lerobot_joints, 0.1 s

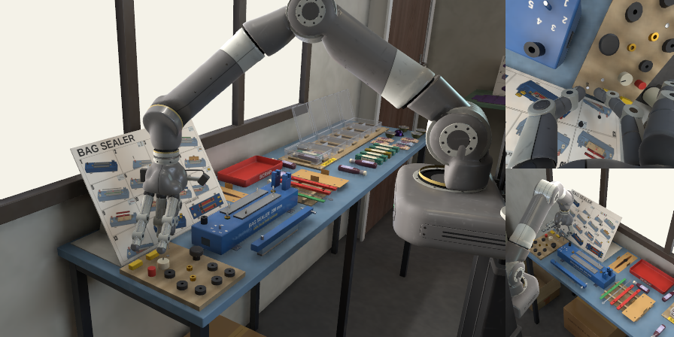R joints 4 50 15 84 -25 56 -98, 687 90 53, -1 7 -100, -12 99 7, 14, tips 0 -20 176, 30 123 158, 0 17 178, -30 123 158. Torso joints 770. Base. Camera 196 1032 595, 27 -90 -34, -96 -29 3
{"j1.pos": 3.8, "j2.pos": 50.2, "j3.pos": 15.4, "j4.pos": 83.7, "j5.pos": -25.5, "j6.pos": 56.0, "j7.pos": -98.2, "grip.pos": 9, "thumb_x.pos": 0.0, "thumb_y.pos": -19.8, "thumb_z.pos": 175.6, "index_x.pos": 30.3, "index_y.pos": 123.2, "index_z.pos": 158.4, "middle_x.pos": 0.0, "middle_y.pos": 17.4, "middle_z.pos": 178.3, "ring_x.pos": -30.3, "ring_y.pos": 123.2, "ring_z.pos": 158.4, "t1.pos": 770.1, "forward.pos": 0.0, "left.pos": 0.0, "turn_left.pos": 0.0}

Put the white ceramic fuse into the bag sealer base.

{"j1.pos": 3.8, "j2.pos": 50.3, "j3.pos": 15.3, "j4.pos": 84.0, "j5.pos": -25.4, "j6.pos": 55.0, "j7.pos": -97.7, "grip.pos": 9, "thumb_x.pos": 0.0, "thumb_y.pos": -20.1, "thumb_z.pos": 175.7, "index_x.pos": 30.3, "index_y.pos": 125.1, "index_z.pos": 157.1, "middle_x.pos": 0.0, "middle_y.pos": 17.7, "middle_z.pos": 178.4, "ring_x.pos": -30.3, "ring_y.pos": 125.1, "ring_z.pos": 157.1, "t1.pos": 770.1, "forward.pos": 0.1, "left.pos": 0.0, "turn_left.pos": 0.0}
